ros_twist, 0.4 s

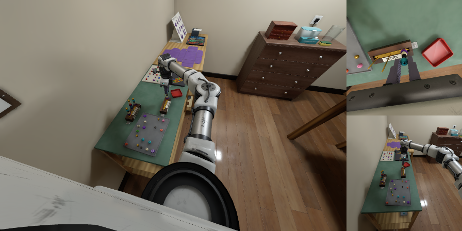R 862 230 116, 0 0 -100, 100 0 0, 18. Base. Camera 243 19 663, 60 16 -79, 25 -97 0

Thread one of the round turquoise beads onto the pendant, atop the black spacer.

twist: {linear: {x: -0.001, y: 0.000, z: -0.039}, angular: {x: 0.00, y: 0.00, z: 0.00}}
gripper: {position: 0.032}
cmd_vel: {linear: {x: 0.000, y: 0.000}, angular: {z: 0.000}}
